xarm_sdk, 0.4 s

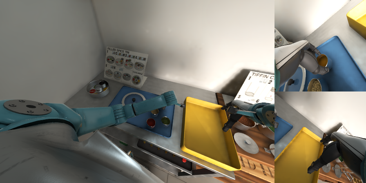R 488 -179 224, 0 0 -100, 100 0 0, 96, tips 15 -12 123, 21 106 124, 4 106 125. L 548 102 45, 0 0 -100, -89 -45 0, 33, tips 15 -13 124, 15 -79 126, 6 -44 72. Base. Head 33 46. Camera 109 44 601, 58 38 -72, 54 -84 0
right.set_servo_cartesian([488.4, -179.3, 224.0, -180.0, 0.0, 90.0])
right.set_gripper_position(850)
right.move_thumb(15.0, -12.0, 123.1)
right.move_index(21.2, 105.6, 124.3)
right.move_middle(4.0, 106.3, 125.3)
left.set_servo_cartesian([547.6, 101.8, 44.8, -179.8, 0.0, -63.2])
left.set_gripper_position(295)
left.move_thumb(15.5, -13.0, 124.5)
left.move_index(15.4, -79.1, 125.7)
left.move_middle(6.0, -43.6, 71.6)
base.move(0.0, 0.0, 0.0)
head.move(33.0, 46.3)

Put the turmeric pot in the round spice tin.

left.set_servo_cartesian([547.5, 102.5, 76.1, -179.8, 0.0, -63.0])
left.set_gripper_position(160)
left.move_thumb(16.4, -26.9, 122.4)
left.move_index(16.4, -65.2, 123.6)
left.move_middle(6.0, -43.7, 67.2)
base.move(-0.2, 0.2, 0.0)
